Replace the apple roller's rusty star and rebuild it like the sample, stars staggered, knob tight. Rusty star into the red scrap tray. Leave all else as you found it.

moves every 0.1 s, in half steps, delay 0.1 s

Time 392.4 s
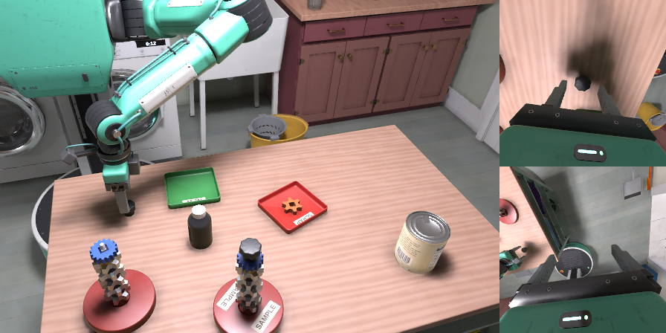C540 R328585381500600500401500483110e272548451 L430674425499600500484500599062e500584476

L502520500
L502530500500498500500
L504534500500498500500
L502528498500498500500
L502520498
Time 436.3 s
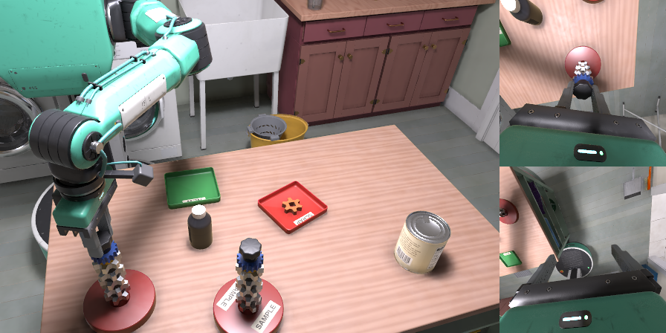C540 R328585381500600500401500483110e272548451 L440639364499600500486500401034e469593452

hold
L502514498500518500500
L502514498500532500500e496498500
L502514500500536500500e496498496
L502514500500536500500e498502498
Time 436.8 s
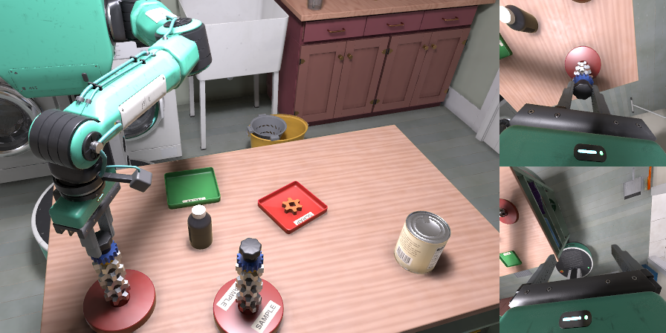C540 R328585381500600500401500483110e272548451 L440639364500600500473500404034e469593452

L502514500502528502500e496502498
hold
hold
hold
L502508500502508500529
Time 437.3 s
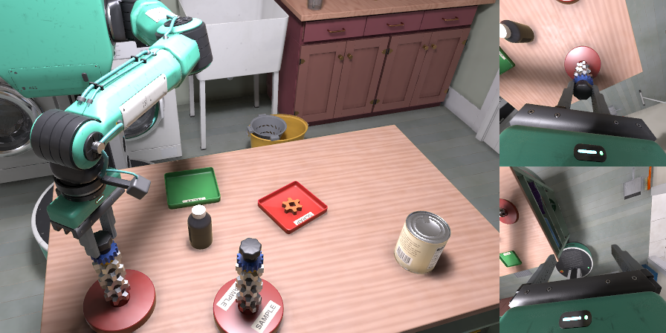C540 R328585381500600500401500483110e272548451 L440639364499600500461500408034e470593452

L502504500
hold
L502498498500504500500
L502494498
L502486498
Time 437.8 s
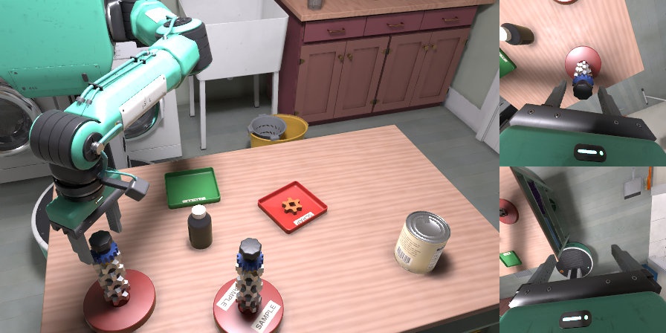C540 R328585381500600500401500483110e272547451 L440639364499600501457500409063e469593452

L502464500
L500442504
L495426514
L490422527e499452514
L486434539
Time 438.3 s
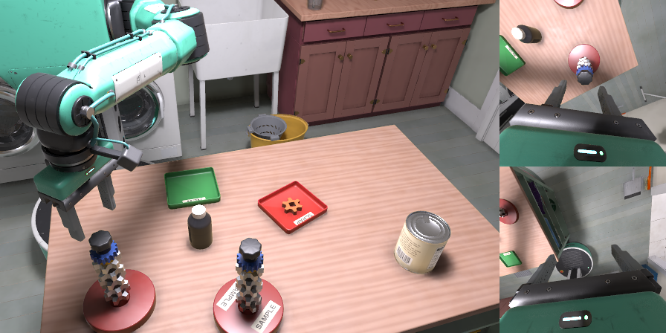C540 R328585381500600500401500483110e272547451 L439624367499600501457500410063e468587453

L485450545
L486468535
L493482520
L497494508
hold
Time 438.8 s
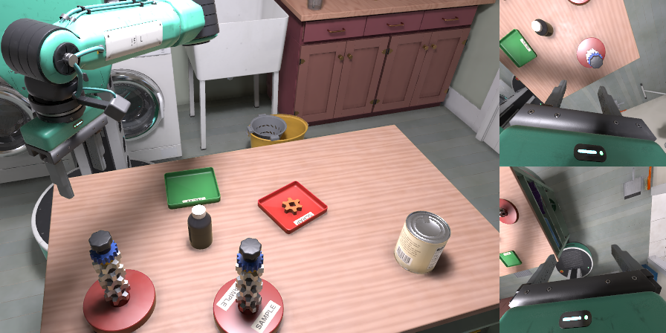C540 R328585381500600500401500483110e272547451 L435613376499600500457500410063e473579458

hold
hold
hold
hold
hold
